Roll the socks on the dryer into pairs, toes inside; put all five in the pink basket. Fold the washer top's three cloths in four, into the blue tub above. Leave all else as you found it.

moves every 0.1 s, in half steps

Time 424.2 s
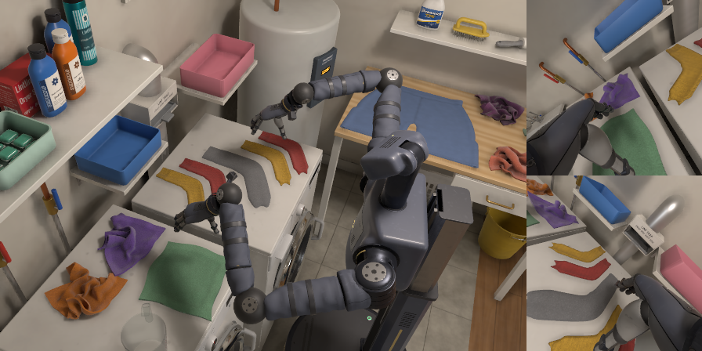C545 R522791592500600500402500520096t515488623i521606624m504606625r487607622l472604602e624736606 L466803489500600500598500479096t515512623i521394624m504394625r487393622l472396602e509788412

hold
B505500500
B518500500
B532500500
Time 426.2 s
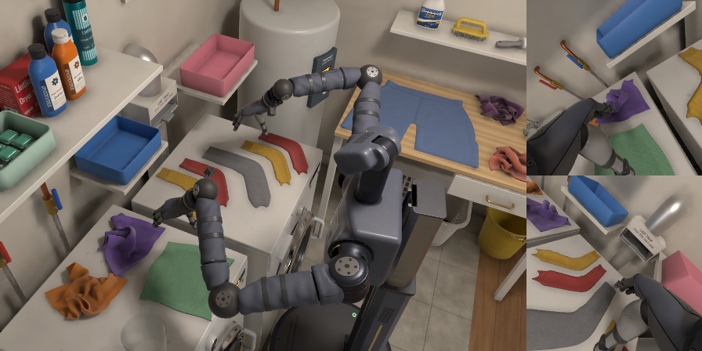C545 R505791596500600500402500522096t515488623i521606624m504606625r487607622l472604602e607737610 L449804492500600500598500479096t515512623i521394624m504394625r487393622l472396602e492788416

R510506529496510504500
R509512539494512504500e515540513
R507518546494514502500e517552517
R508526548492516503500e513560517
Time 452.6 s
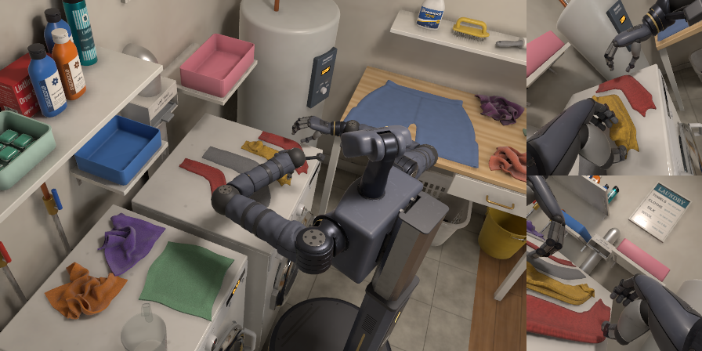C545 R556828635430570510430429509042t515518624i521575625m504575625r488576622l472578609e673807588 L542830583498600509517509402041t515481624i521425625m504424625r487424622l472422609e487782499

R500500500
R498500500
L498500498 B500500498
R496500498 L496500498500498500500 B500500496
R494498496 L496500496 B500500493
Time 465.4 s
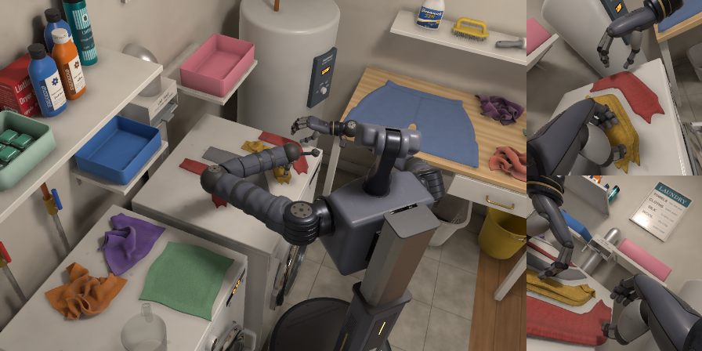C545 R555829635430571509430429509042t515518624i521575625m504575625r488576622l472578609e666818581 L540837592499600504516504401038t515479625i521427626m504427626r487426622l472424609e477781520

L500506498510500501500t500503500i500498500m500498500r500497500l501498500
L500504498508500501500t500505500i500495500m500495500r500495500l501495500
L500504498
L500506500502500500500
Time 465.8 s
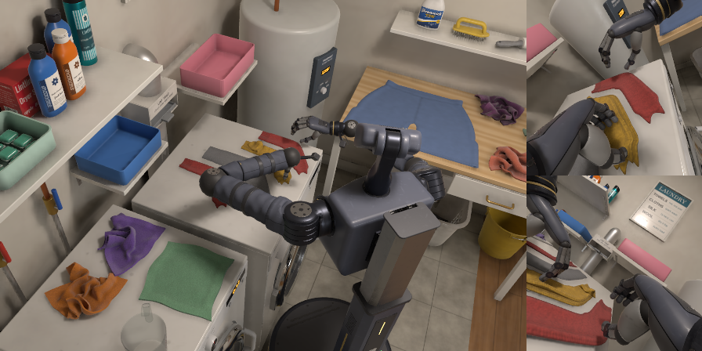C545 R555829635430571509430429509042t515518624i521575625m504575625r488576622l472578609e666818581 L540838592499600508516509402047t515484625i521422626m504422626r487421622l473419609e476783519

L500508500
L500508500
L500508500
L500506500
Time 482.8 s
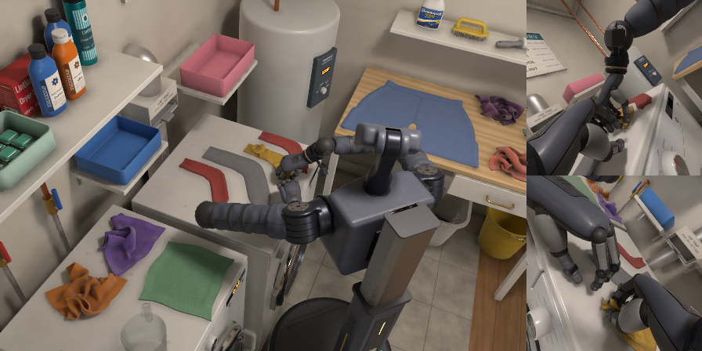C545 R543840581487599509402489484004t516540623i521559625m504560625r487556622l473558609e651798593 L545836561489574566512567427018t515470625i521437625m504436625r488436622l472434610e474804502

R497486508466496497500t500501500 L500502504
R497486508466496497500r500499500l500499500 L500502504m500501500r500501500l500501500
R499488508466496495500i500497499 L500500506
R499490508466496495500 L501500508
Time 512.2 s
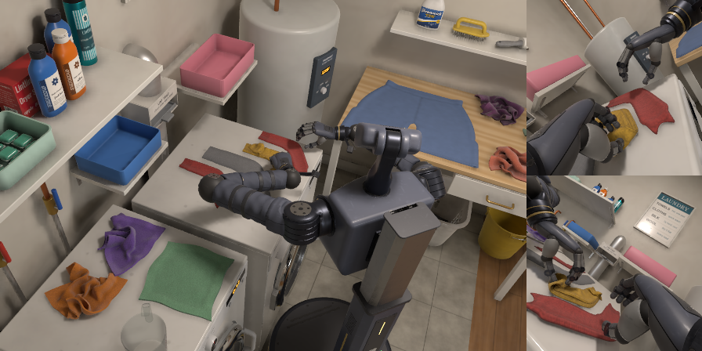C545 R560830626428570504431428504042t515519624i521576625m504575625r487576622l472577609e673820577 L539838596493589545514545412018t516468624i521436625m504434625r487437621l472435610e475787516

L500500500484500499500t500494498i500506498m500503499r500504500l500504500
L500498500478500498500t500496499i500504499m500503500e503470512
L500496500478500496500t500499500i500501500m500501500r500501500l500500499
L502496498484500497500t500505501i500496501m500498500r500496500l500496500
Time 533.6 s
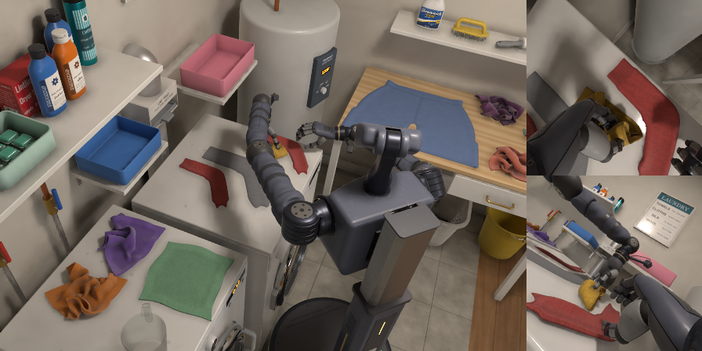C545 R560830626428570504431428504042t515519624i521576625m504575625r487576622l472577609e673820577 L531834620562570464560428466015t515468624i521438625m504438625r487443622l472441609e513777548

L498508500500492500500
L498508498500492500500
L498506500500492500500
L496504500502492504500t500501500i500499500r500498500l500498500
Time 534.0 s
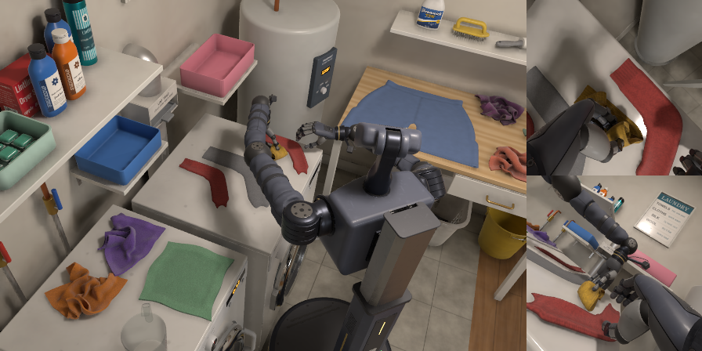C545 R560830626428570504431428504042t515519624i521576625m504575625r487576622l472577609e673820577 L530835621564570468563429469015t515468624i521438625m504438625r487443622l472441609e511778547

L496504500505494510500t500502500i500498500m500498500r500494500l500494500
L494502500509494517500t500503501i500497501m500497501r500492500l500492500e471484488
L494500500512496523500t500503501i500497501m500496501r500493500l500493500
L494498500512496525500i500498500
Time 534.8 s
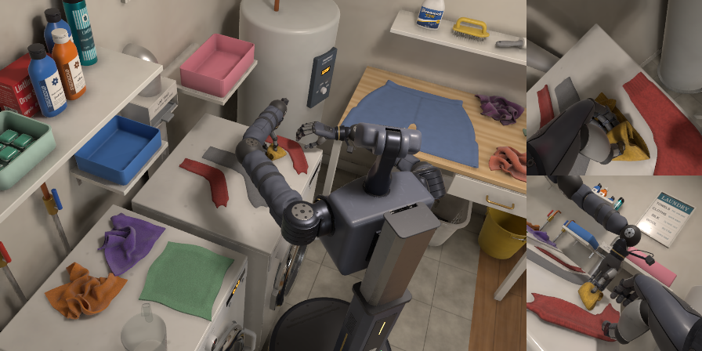C545 R560830626428570504431428504042t515519624i521576625m504575625r487576622l472577609e673820577 L526836622534593485585463463026t515474625i521433625m504432625r487432622l472430609e504772544

L496498500512500523500
L498498500507500514500
Lt500500499
hold
hold
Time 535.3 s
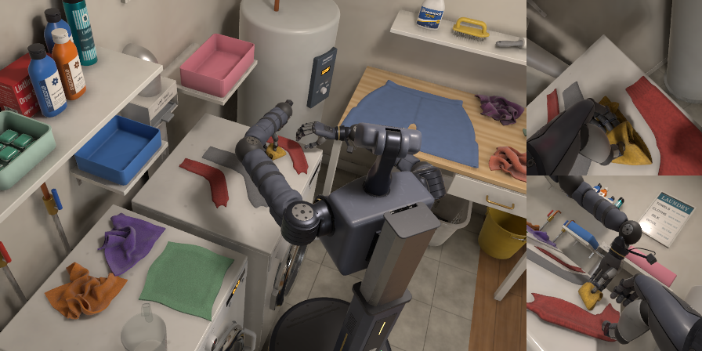C545 R560830626428570504431428504042t515519624i521576625m504575625r487576622l472577609e673820577 L526836622526596489588472462027t515475624i521433625m504432625r487432622l472430609e504770544

L500500500
hold
hold
hold
Lt500499501
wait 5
L498492500502500506500t500501499i500498500m500498500r500498500l500498500
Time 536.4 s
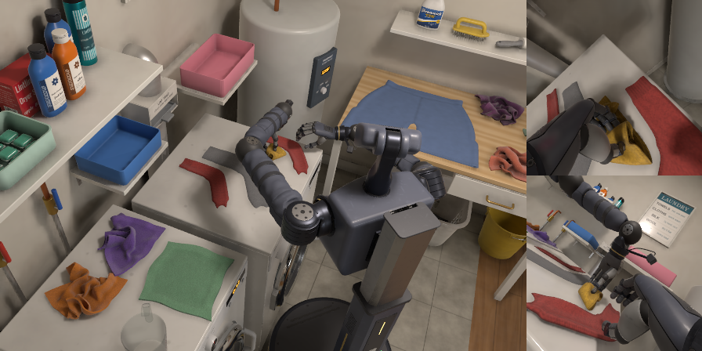C545 R560830626428570504431428504042t515519624i521576625m504575625r487576622l472577609e673820577 L526836622525596489588472462027t515474625i521433625m504432625r487432622l472430609e504770544

L498482500505500510500t500503499i500496500m500497500r500497500l500496500
L500476500505500512500t500504499
L500472500505500514500t500504500i500496500m500497500r500497500l500497500
L502466500507500516500t500503500m500497500r500497500l500497500
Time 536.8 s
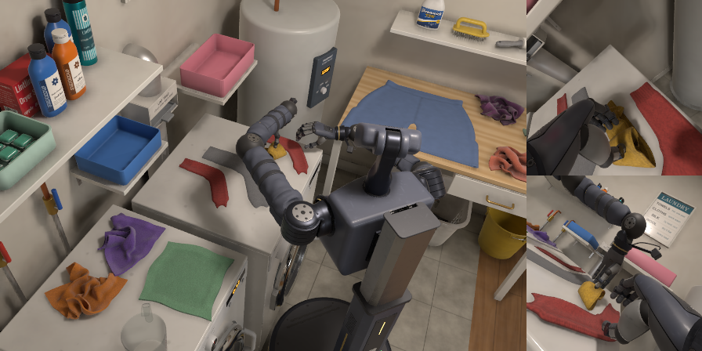C545 R560830626428570504431428504042t515519624i521576625m504575625r487576622l472577609e673820577 L525830623516599493591483461035t515478624i521428625m504428625r487428622l472426609e504766544

L502464498507500518500t500504501i500496500m500496500r500495500l500496500
L502468498505500516500m500496500e508470499
L504474498505500512500
L502484500
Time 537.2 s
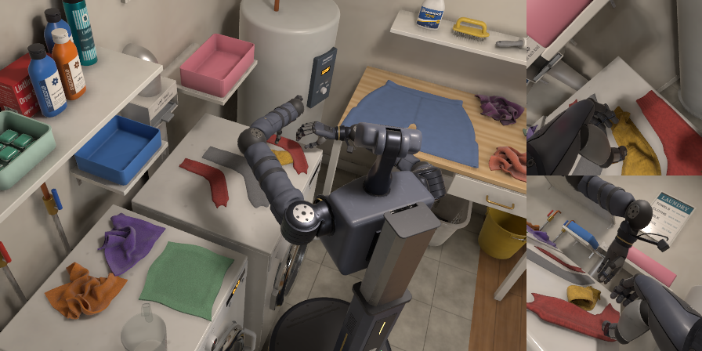C545 R560829626428570504431428504042t515519624i521576625m504575625r487576622l472577609e673819577 L525824622506600498592494461042t515482625i521425625m504424625r487424622l472422609e506761544

hold
hold
hold
hold
hold
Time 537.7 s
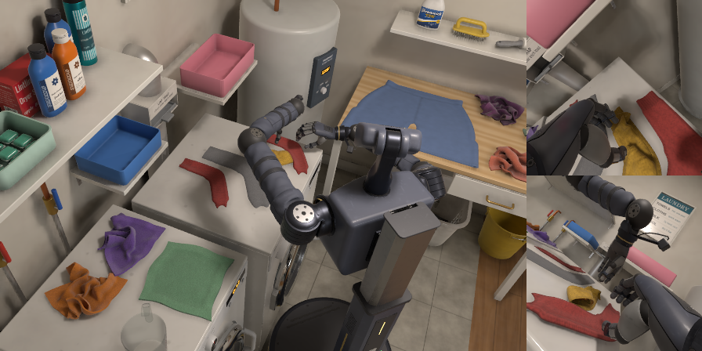C545 R560830626428570504431428504042t515519624i521576625m504575625r487576622l472577609e673819577 L525824622506600498592494461043t515482625i521425625m504424625r487424622l472422609e506760544

R500498496500506500500 L496490500500502502500
R499496492500510498500 L492480501500506502500
R499496488500514496500 L486468503502506502500
R497494488500514498500 L484464503502506504500
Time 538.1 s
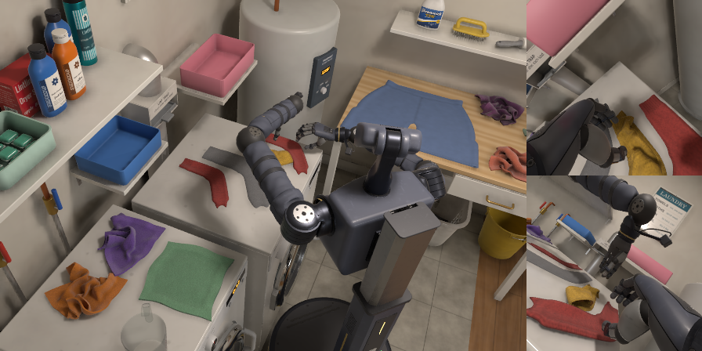C545 R560829625430571510430429510042t515519624i521576625m504575625r487576622l472577609e676818577 L523818623504600498590496457043t515482625i521425625m504424625r487424622l472422609e505758543

R499496492500508500500e508506493 L488476501
R500498496e491528485 L496492500500502500500
Re482536479
Re476538478
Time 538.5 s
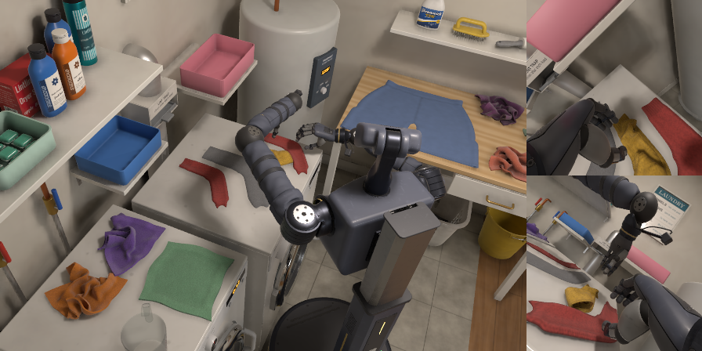C545 R560828624430571511430429511042t515519624i521576625m504575625r487576622l472577609e675822574 L522816623503600498590496456043t515482625i521425625m504424625r487424622l472422609e504757542

Re474540476
R498500496500506498500e482530479 L496490500500502502500m500501500
R493502488500514496500 L488470503502506504500
R491500481500520494500e516500493 L480454503502508504500
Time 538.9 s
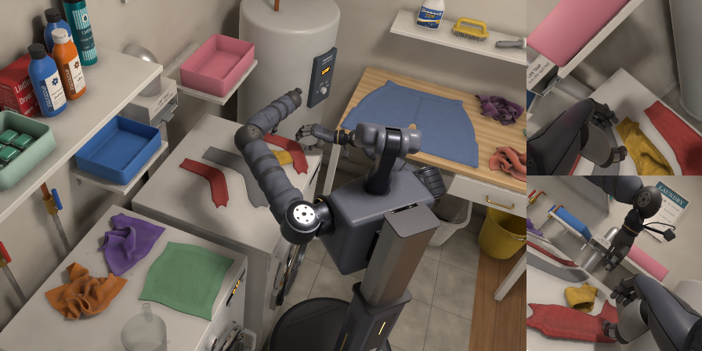C545 R559829623433572516430431516042t515519624i521576625m504575625r487576622l472577609e672828570 L520812624501600499588499453042t515482625i521425625m504425625r487424622l472422609e503755542

R486500473498524494500e503514484 L478450502502510504500
R482500467498526494500e477540466 L480454501502510504500
R477502466497530492500e452560449 L482458503502508504500
R478502468497534490500 L482464503502508504500r500501500
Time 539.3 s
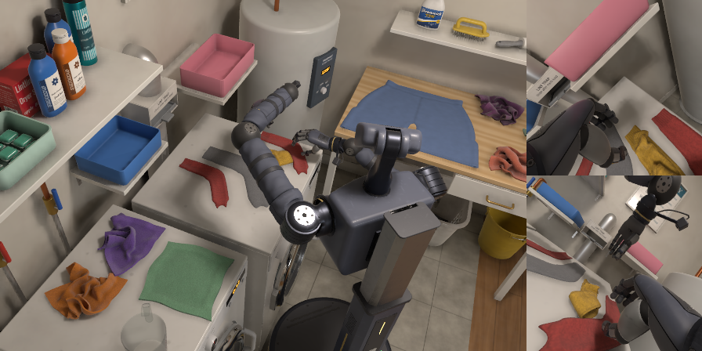C545 R555829616441576527431435533042t515519624i521576625m504575625r487576622l472577609e668835563 L516802624498600501585502447042t515482625i521425625m504425625r487424622l472422609e501751539

R476502468495538490500 L486472503502506504500
R475502466495538490500 L492482501502504502500
R475504464493538490500e413538442 L496490500
R473504464493538490500e427522461
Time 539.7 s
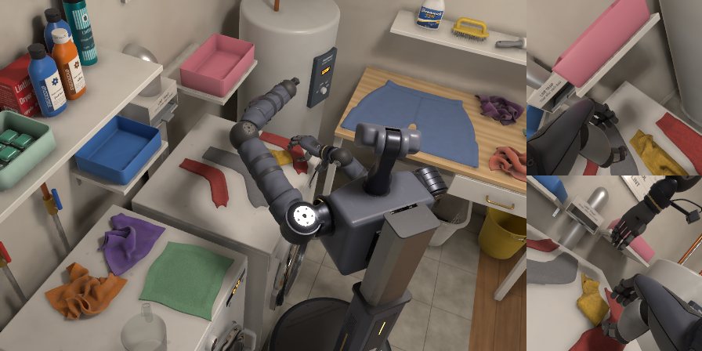C545 R550830608456581538440442555042t515519624i521576625m504575625r487576622l472577609e649847549 L514799625497600502583504445042t515482625i521425625m504425625r487424622l472422609e499749537

R473502464493536490500e434510473
R475502466493534490500e438504481
R476502468493530492500e443498488
R478502472494528494500e452494498
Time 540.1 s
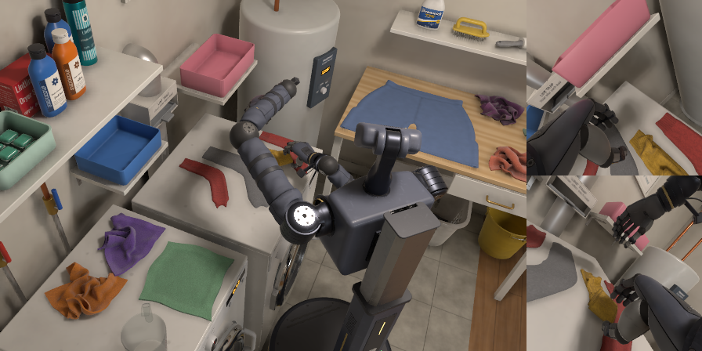C545 R545831601471586542453449571042t515519624i521576625m504575625r487576622l472577609e636849544 L514799625497600502583504445042t515482625i521425625m504425625r487424622l472422609e499749537

R482502475494524494500e458490505
R484502479494520494500e467490510
R489502485496516496500e475490510
R491500489498510498500e482494507
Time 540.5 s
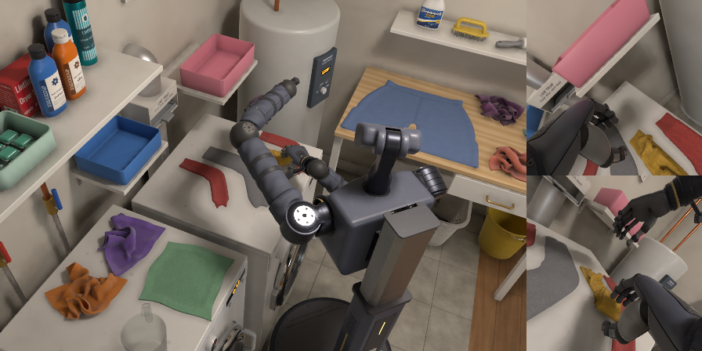C545 R543831597480588543462453580042t515519624i521576625m504575625r487576622l472577609e628847545 L514799625497600502583504445042t515482625i521425625m504425625r487424622l472422609e499749537

hold
hold
R502498500500500500500
hold
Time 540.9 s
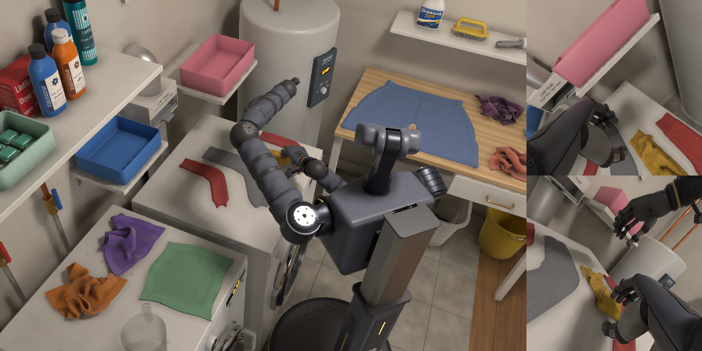C545 R543831596480588543463453580042t515519624i521576625m504575625r487576622l472577609e627846546 L514799625497600502583504445042t515482625i521425625m504425625r487424622l472422609e499749537

R500500500t502500500i500502501 L500500500
Rt524512499i501517500m500509502r500503500l500501500
Rt547533489i502539493m500529503r500512501l498507499
Rt550553472i504557478m500560490r497545494l494521494
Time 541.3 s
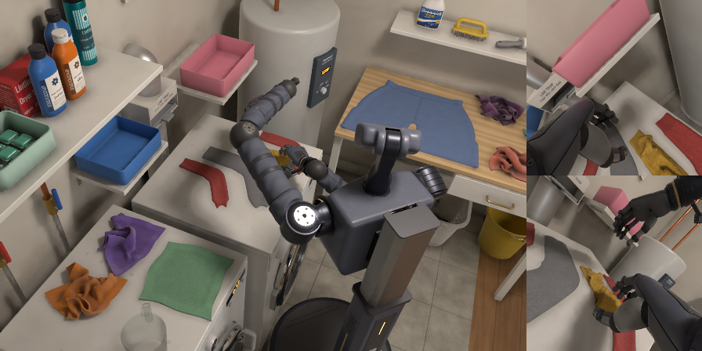C545 R542831597480588543463453580047t551538620i523604623m504595629r487584623l471582609e627846546 L514799625497600502583504445042t515482625i521425625m504425625r487424622l472422609e499749537

Rt527564458i504549472m500563479r496560481l490534485
Rt494557458i503525481m501544476r496550476l491533481
Rt484535475i502509491l494521485
Rt488515489i501504496m500507492r499509491
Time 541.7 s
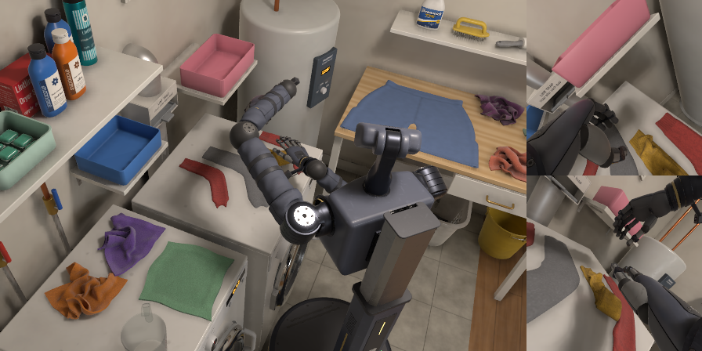C545 R542831597480588543463453580029t559602575i527641599m505650605r483642600l461618590e627846546 L514799625497600502583504445042t515482625i521425625m504425625r487424622l472422609e499749537

Rt494504498r500504496l499506494
R500506500e506500506
R500520502502500502500e521498514
R500536506504500502500e531500518
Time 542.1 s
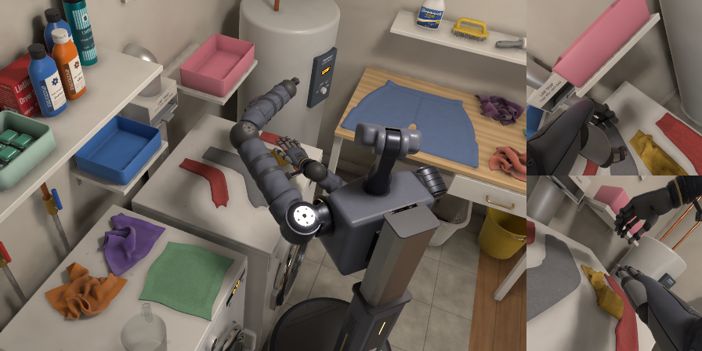C545 R542834597480588544463452579029t555604574i527643597m504653602r483645597l460623585e629846547 L514799625497600502583504445042t515482625i521425625m504425625r487424622l472422609e499749537

R501550508504500502500e532504504
R500556506504500502500e529508490
R498554504504500502500e525508488
R498546504
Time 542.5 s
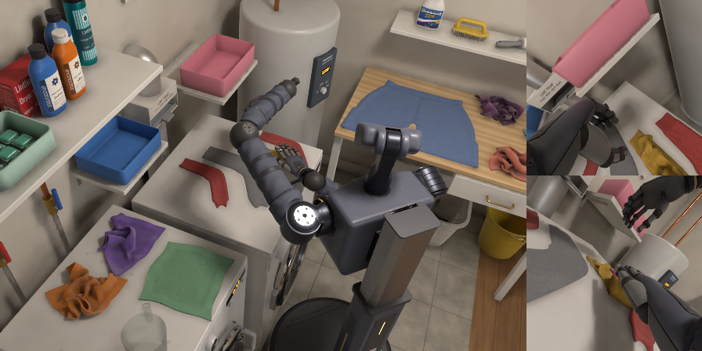C545 R542846598479586546464449578029t555604574i527643597m504653602r483645597l460623585e635847547 L514799625497600502583504445042t515482625i521425625m504425625r487424622l472422609e499749537

R500538502502500502500
R500528500
R500522498
R500514502500498500500
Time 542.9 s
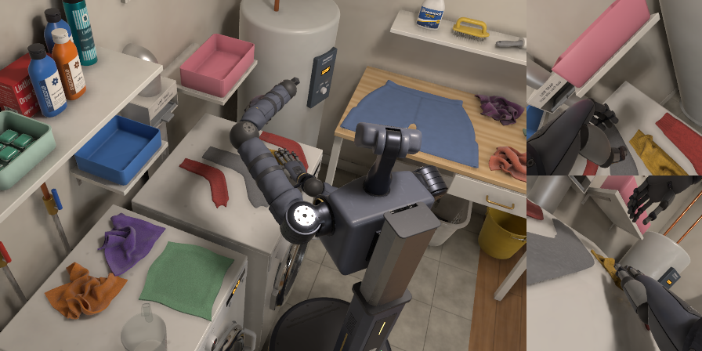C545 R542852598478585547464448578029t555604574i527643597m504653602r483645597l460623585e638849544 L514799625497600502583504445042t515482625i521425625m504425625r487424622l472422609e499749537

R499508510500492500500
R499502518500486500500
R498500524498480500500
R494500529498474500500
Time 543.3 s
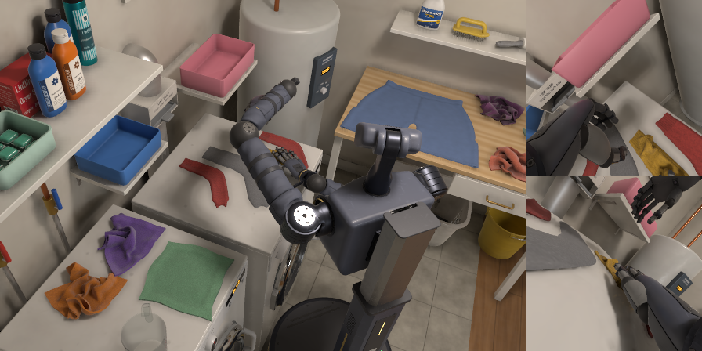C545 R541853603473586543454449573029t555604574i527643597m504653602r483645597l460623585e642847549 L514799625497600502583504445042t515482625i521425625m504425625r487424622l472422609e499749537

R492500531500472500500
R492498531500472500500
R490498533500470500500
R488500531500470502500
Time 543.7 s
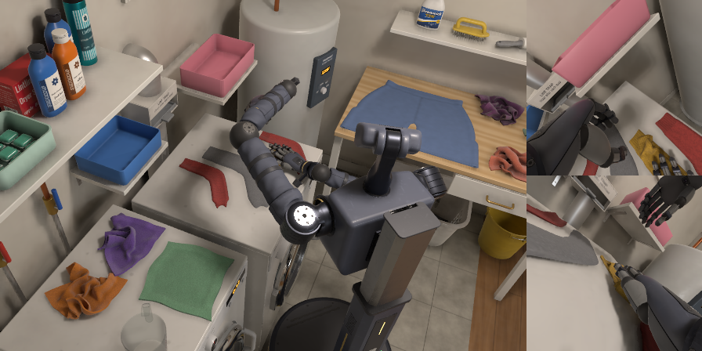C545 R539853610464586537439449560029t555604574i527643597m504653602r483645597l460623585e648841560 L514799625497600502583504445042t515482625i521425625m504425625r487424622l472422609e499749537

R490500525500476502500
R493500517500484500500
hold
R500498502
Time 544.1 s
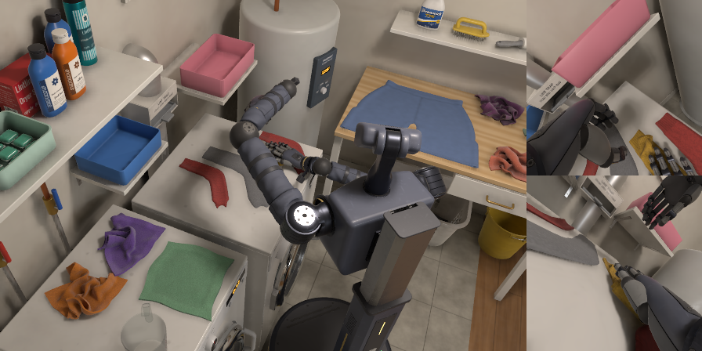C545 R537853612460586533433449554029t555604574i527643597m504653602r483645597l460623585e650837566 L514799625497600502583504445042t515482625i521425625m504425625r487424622l472422609e499749537

hold
hold
R500486500500504500500
R500476498500508500500
R503482488500514502500
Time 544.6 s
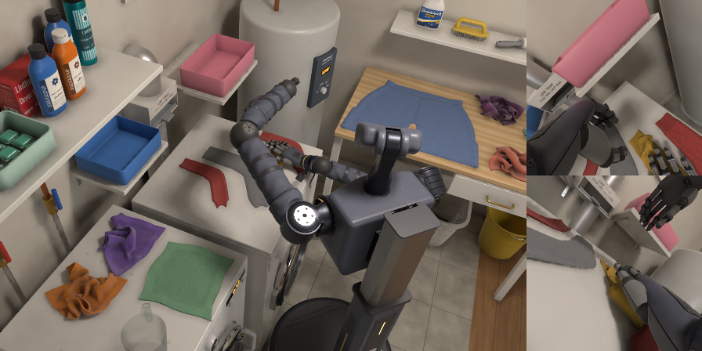C545 R537850612461586534435448556029t555604574i527643597m504653602r483645597l460623585e649837566 L514799625497600502583504445042t515482625i521425625m504425625r487424622l472422609e499749537

R510494475500520502500
R515500463502526500500
R521500452502530500500
R524500444504530502500
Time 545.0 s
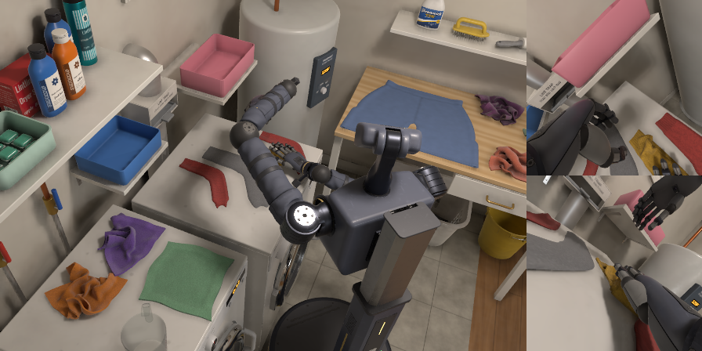C545 R541849605467585541447447567029t555604574i527643597m504653602r483645597l460623585e646844555 L514799625497600502583503445042t515482625i521425625m504425625r487424622l472422609e499749537

R522500446504528502500
R517500455502524500500
R511502465502520500500
R506512477500514500500
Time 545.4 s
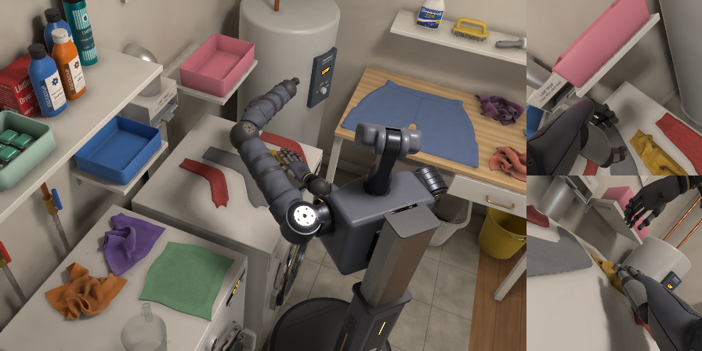C545 R545849595474584548462445574029t555604574i527643597m504653602r483645597l460623585e643850542 L514799625497600502583504445042t515482625i521425625m504425625r487424622l472422609e499749537

R501522488500508498500
R500526494
R500526498500502500500
R500520506500496500500
